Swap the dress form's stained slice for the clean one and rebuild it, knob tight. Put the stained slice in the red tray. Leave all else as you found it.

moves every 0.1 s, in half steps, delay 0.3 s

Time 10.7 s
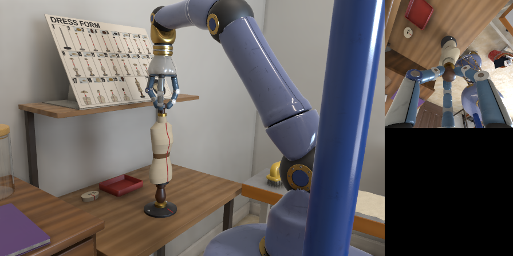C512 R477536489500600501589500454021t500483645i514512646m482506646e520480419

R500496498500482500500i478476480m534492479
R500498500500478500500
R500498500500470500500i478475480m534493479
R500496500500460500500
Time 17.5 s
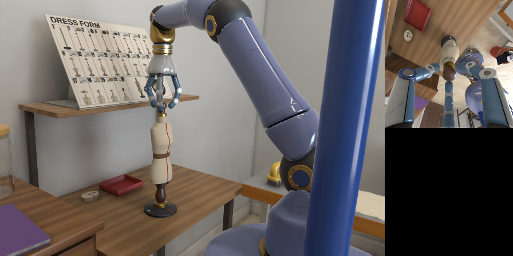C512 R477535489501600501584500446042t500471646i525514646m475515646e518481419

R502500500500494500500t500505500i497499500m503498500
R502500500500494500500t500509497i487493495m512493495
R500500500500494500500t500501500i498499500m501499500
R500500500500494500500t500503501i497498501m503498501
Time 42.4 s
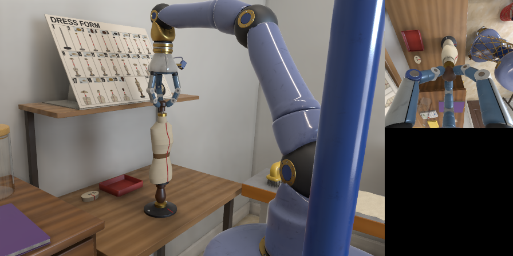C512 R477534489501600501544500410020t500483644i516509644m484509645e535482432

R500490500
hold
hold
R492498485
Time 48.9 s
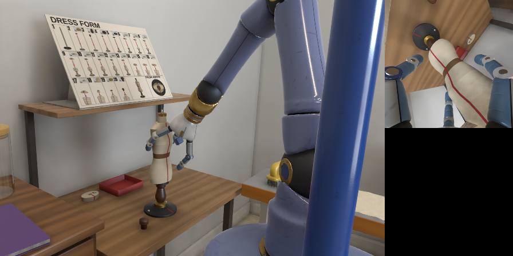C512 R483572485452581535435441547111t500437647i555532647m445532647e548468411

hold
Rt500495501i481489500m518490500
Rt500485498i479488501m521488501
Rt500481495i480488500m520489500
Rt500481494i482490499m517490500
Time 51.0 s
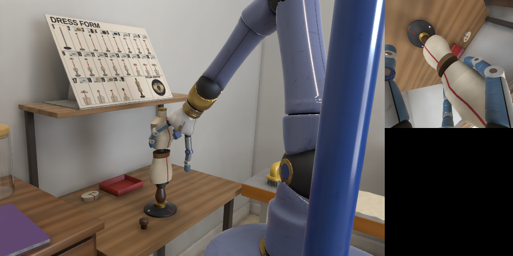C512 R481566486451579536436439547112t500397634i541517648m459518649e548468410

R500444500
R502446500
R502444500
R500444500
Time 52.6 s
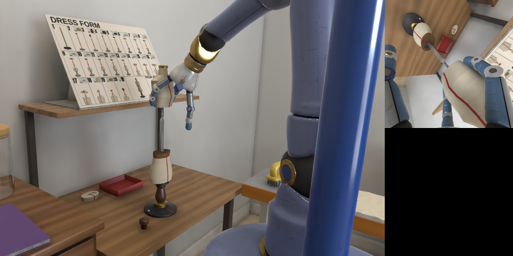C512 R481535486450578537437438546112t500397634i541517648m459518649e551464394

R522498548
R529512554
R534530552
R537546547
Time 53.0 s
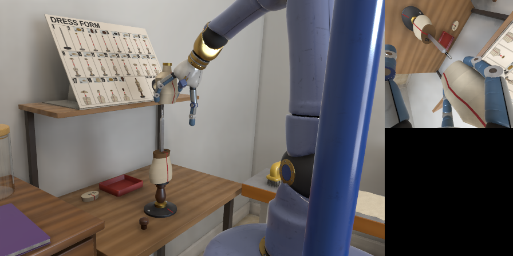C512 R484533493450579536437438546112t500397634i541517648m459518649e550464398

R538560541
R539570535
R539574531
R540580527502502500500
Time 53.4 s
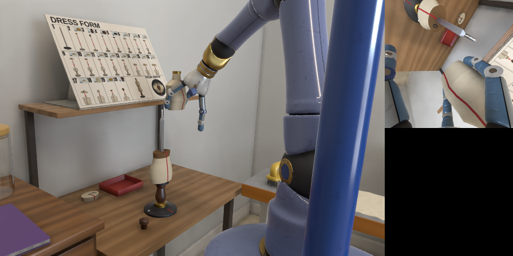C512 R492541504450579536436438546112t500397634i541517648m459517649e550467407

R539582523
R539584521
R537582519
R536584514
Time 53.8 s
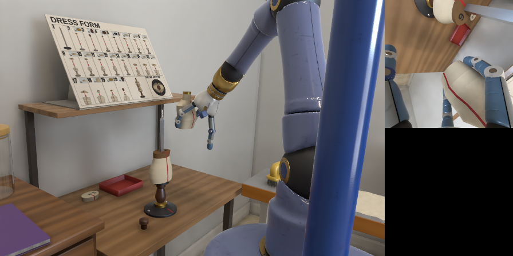C512 R500559511450578537437438546112t500397634i541517648m459517649e552470418

R534584514502502500500
R534586512
R535586510
R533584510
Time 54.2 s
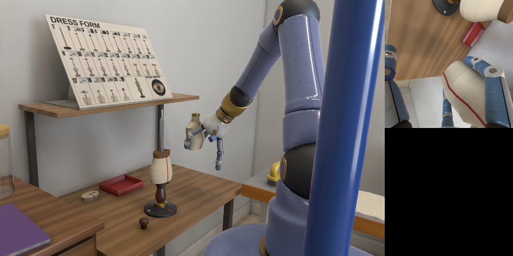C512 R508578515450579537437438546112t500397634i541517648m459517649e557477429

R533584510
R531584507
R526578504502502500500
R522566504
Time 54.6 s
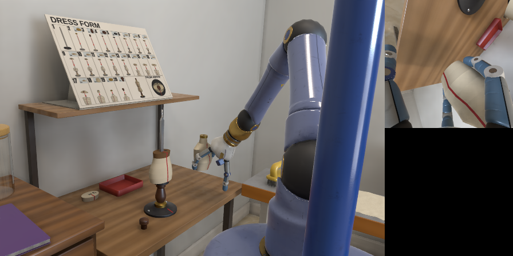C512 R516598517451579537437438547112t500397634i541517648m459517649e567487441

R516552503
R510538502
R504526501
R502518500
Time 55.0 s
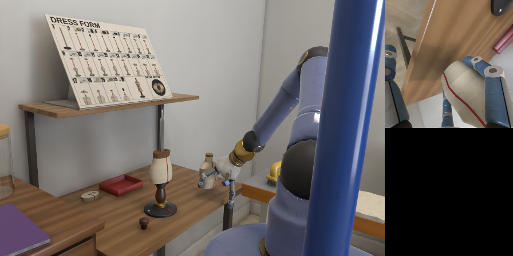C512 R521615518451578538437438546112t500397634i541517648m459517649e580501450

R500510500
R500504500
R500504500
R500504498
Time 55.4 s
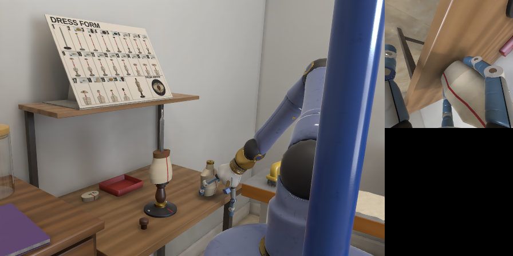C512 R522620519451578538437438546112t500397634i541517648m459517649e585508452

R500502498
R500502500
hold
R502502500
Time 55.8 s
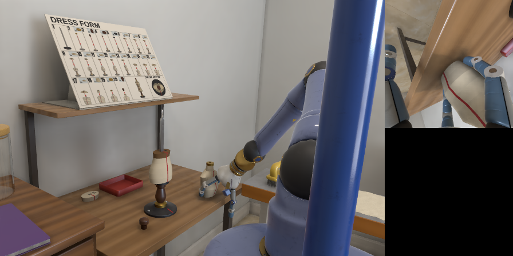C512 R522622518451578538437438546112t500397634i541517648m459517649e586510453

hold
R500498500
hold
hold
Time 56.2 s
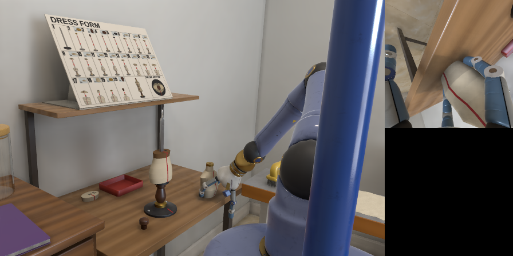C512 R522622519451578538437438546112t500397634i541517648m459517649e586511453

R500500500
hold
R500502498
hold
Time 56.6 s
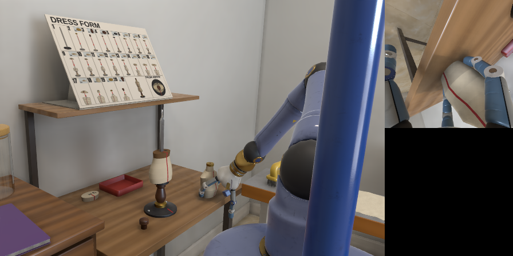C512 R522622519451578538437438546112t500397634i541517648m459517649e586511453

R500502500
hold
hold
R500502500
R500504500
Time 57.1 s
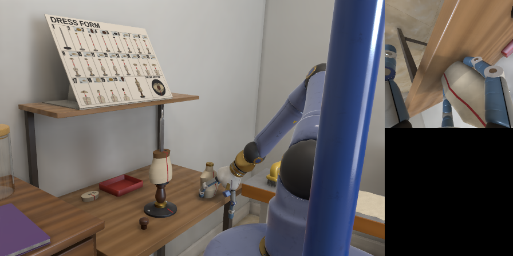C512 R522623519451578538437438546112t500397634i541517648m459518649e587511453

hold
R500506500
hold
hold
Rt500497497i509505500m490506500
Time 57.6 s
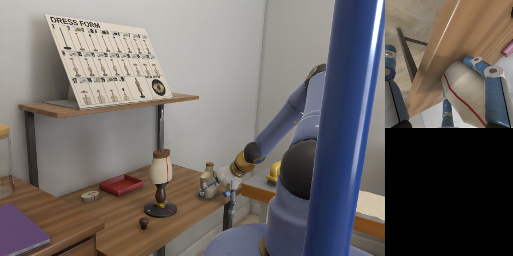C512 R522623519451578538437438546112t500397634i540517648m459518649e587512453

Ri523513498m479512498
Rt500497498i523513498m477513498
Ri521513497m482512497
Ri503505499m498505499
Ri494501500m506501499
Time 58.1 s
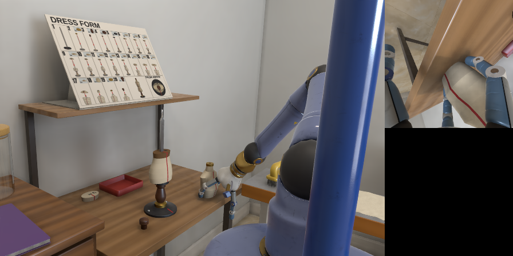C512 R522623519451578538437438546124t500394632i547522648m452522649e587512453

Rt500501501i491499501m508499500
Rt500502501i494499500
Rt500503501
hold
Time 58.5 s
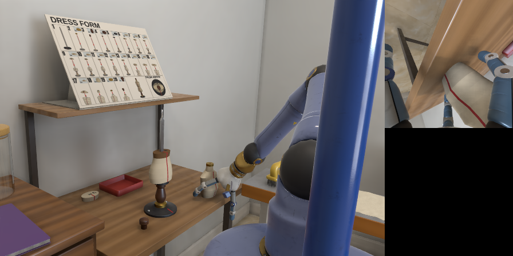C512 R522624519451578538437438546142t500393632i562532647m440532647e587512453

Ri499500500
hold
R502498498
R507488493
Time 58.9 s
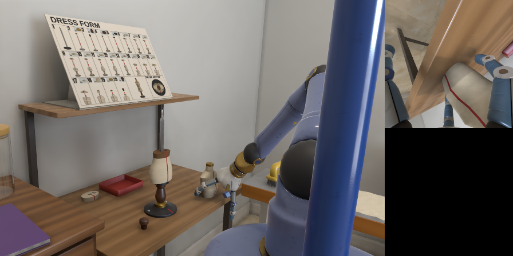C512 R522624519451578538437438546138t500396633i556531647m444532647e587512453

R516478487
R533474473
R546474457498500498500
R547466437495500495500
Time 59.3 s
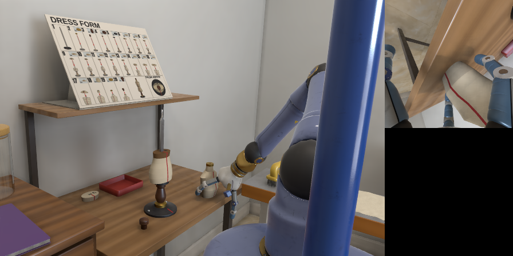C512 R523622517451578538437438546138t500396633i555532647m444532647e588511453

R539458424493500493500e491422444
R518446420493498493500e463410443
R491438423491498492500e431404444
R461428428491498490500
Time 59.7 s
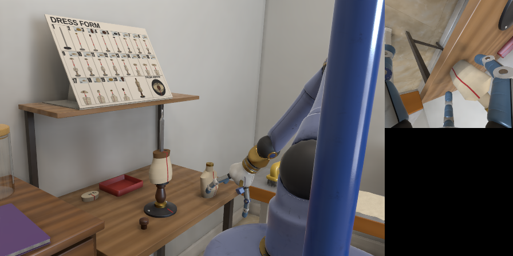C512 R533615506453580537436440548138t500396633i555532647m445532647e593502444

R440422435493498493500
R427418443494498497500
R417420453
R409422462500496502500
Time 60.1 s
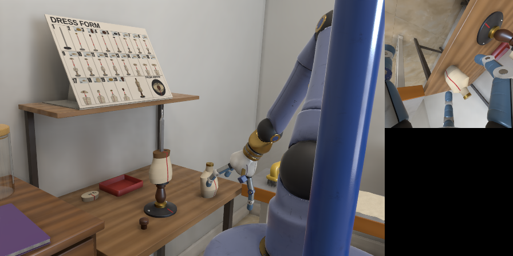C512 R529600490458585533432447550138t500396633i555532647m445532647e581482430

R408426468501496504500
R407430476
R412438483501498504500
R434456493
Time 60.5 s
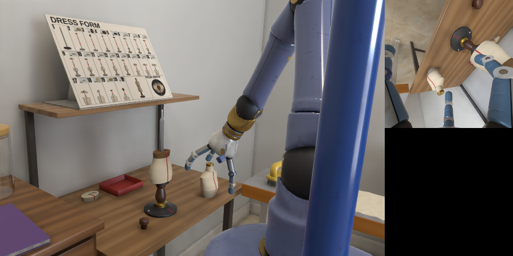C512 R511582481458585532431447550138t500396633i555532647m445532647e560468413

R458474499
R479490503
R493496503500500500500
hold
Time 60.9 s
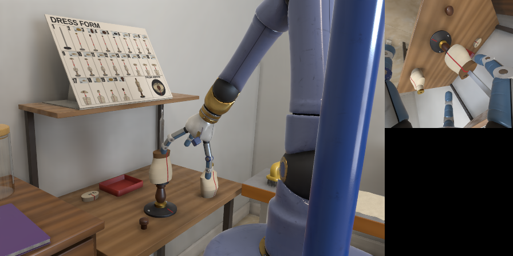C512 R495571477456584533432445549138t500396633i555532647m445532647e553465403

hold
Rt500513508i494497500m507496500
Rt500532516
Rt500532515m506497500
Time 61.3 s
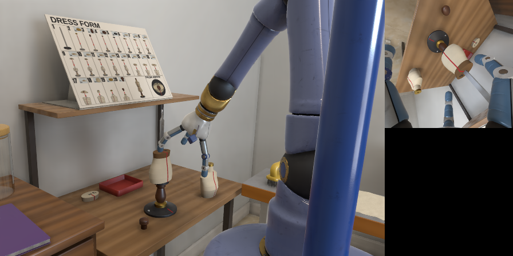C512 R493570478456584533432445549138t500396633i555532647m445532647e552465403

Rt500534511
Rt500538505
Rt500542499
Rt500543492
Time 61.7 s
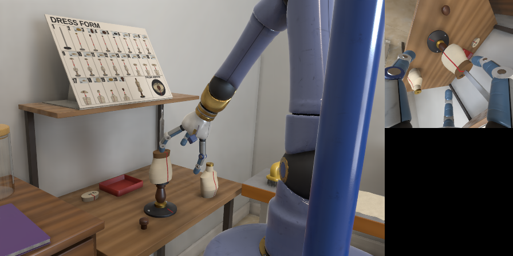C512 R493570478456584533432445549109t500426648i550529647m451528647e552465403

Rt500540485
Rt500537479
Rt500531477
Rt500524479
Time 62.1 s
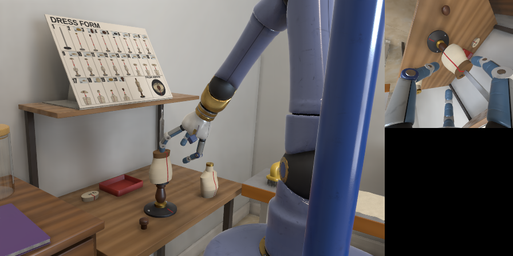C512 R493570478456584533432445549075t500476647i549529647m451528647e552465403

Rt500519482
Rt500516484
R493504505t500512488
R484508509t500506489
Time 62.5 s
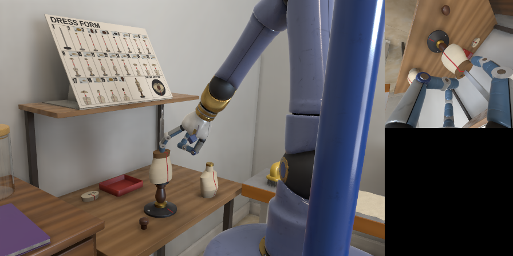C512 R493570478456584533432445549069t500514621i549529647m451528647e552465403

R477514516
R472516522t500500495
R467518525500500500500t500499496
R468518523
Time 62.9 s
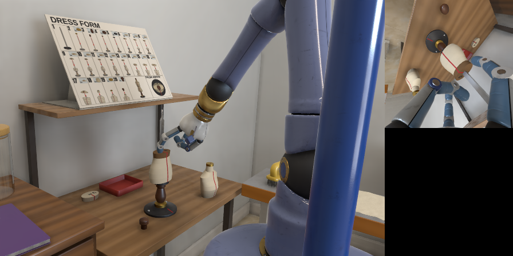C512 R491571479456584533432445549078t500528605i549529647m451528647e551466405

R475514518
R484508513500500500500
R491504507
hold
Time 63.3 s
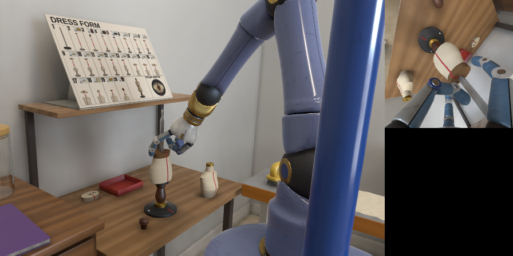C512 R484575484456584532432446549078t500528600i549529647m451528647e548469413

Rt500500501
hold
Rt500501502i491495500m508495500
Ri482490501m518490501
Ri482490500m518490500
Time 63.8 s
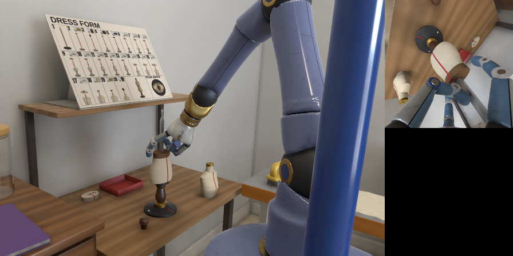C512 R482576485456584532432446549078t500528600i549529647m451528647e546470416

Rt500500501i484490500m517491500
R500500500i483490499m518490498
Ri482491497m519491497
Ri482492497m518492497
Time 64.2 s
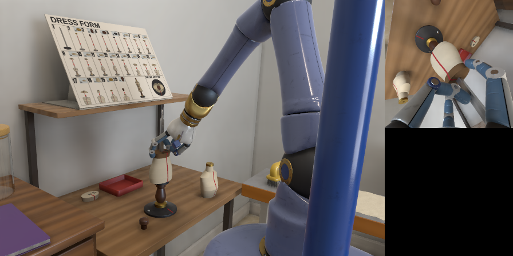C512 R482576486456584532432445549061t500529602i538522648m462521648e546470416

hold
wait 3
R500494500500500500500
R498484500502500502500
R498472502
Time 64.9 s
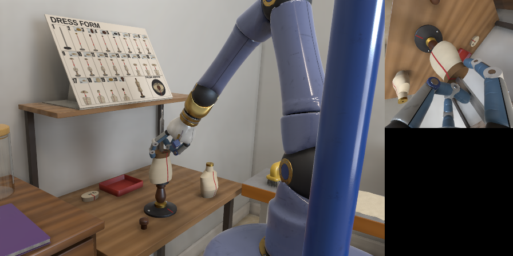C512 R482576486456584532432445549059t500528603i538520649m463519649e546470416

R500462502502500502500
R500448500
R500436500
R500428500
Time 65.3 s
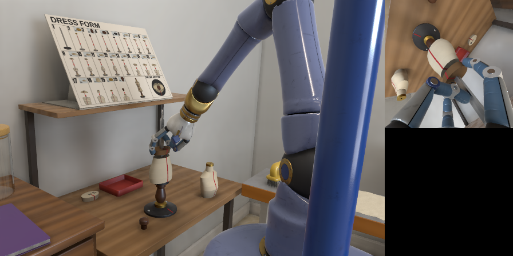C512 R481571486455583533433444548057t500528603i538517649m463516649e547469414

R502422500
R500420500
R500422500
R500426500
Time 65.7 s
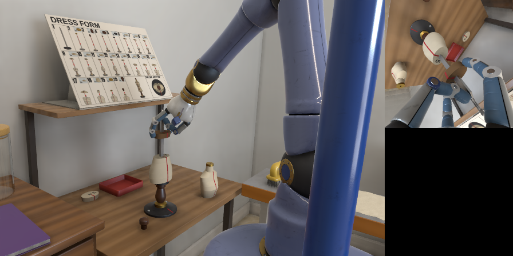C512 R481559486454582533433443548057t500528603i538516649m463516649e548466406

R500436500
R500454500
R502472500
R500488500
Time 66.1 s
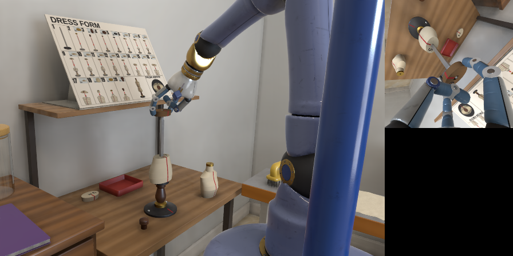C512 R481540486454582533433443548057t500528603i538516649m463515649e549465399

hold
hold
hold
R488496508
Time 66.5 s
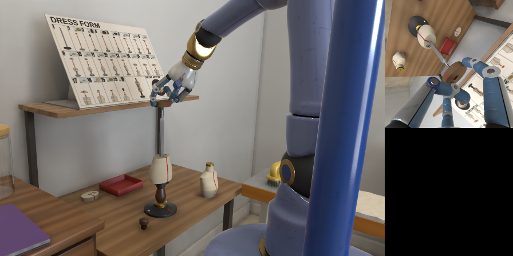C512 R481535486454582533433443548057t500528603i538516649m463515649e550464397

R473494516500502500500
R449502512500506500500
R431512502500510500500
R424534493500512498500
R427560490500514498500
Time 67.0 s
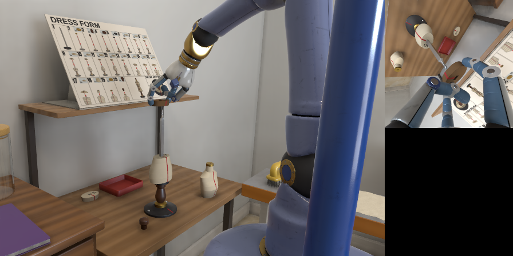C512 R478534488454582533433443549057t500528603i538516649m463515649e549465399

R437582499498516500500
R447596513498518500500
R455602529500520498500
R459604538500522498500
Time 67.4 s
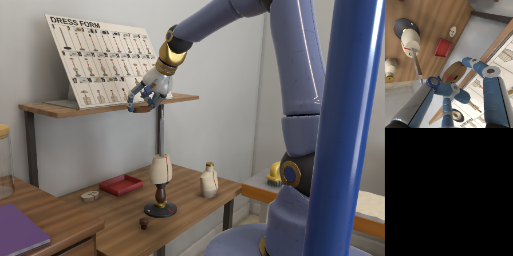C512 R462542487459583537437445555057t500528603i538516649m463515649e541468406

R466600547500522500500
R471600554502520502500
R474600558504520503500
R475596561504520501500
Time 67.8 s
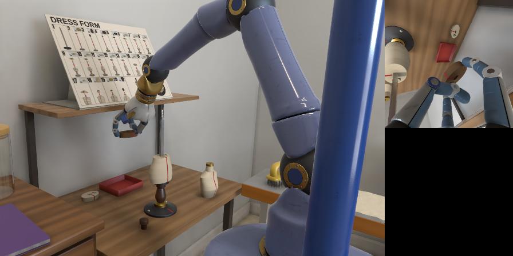C512 R452564493466584541445446564057t500528603i538516649m463515649e527476417

R477594563504518501500
R480596568504516503500
R485590566504516503500
R488580559504512503500
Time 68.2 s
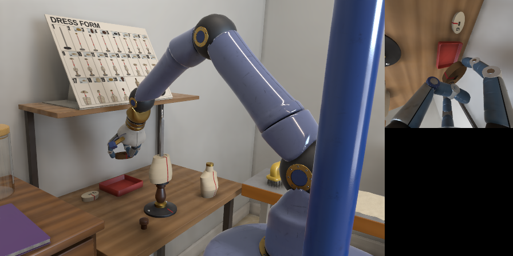C512 R445586505472584546456446572057t500528603i538516649m463515649e510491426

R491560541502508500500
R498538524
R500518510
R501504504
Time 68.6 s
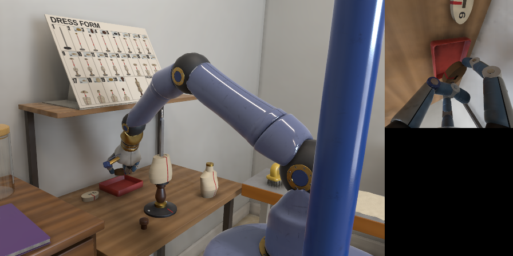C512 R441606519476583550465444575057t500528603i538516649m463515649e500511435

hold
hold
R498510498
R497524495
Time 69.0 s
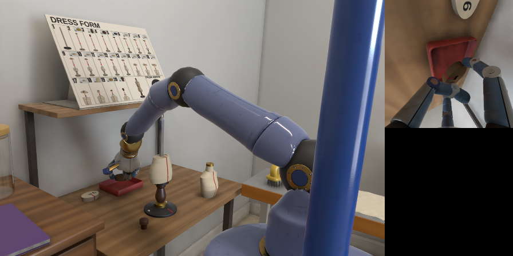C512 R440611522478583551466444576056t500528603i538516649m463515649e499517437

R496534497
R498538500
R500530500
R500516500
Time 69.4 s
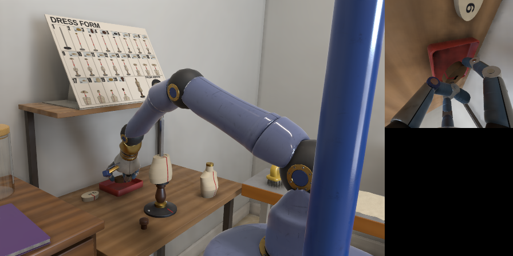C512 R440613522478583551466444576057t500528603i538516649m463515649e498518437

R500506500
hold
hold
hold
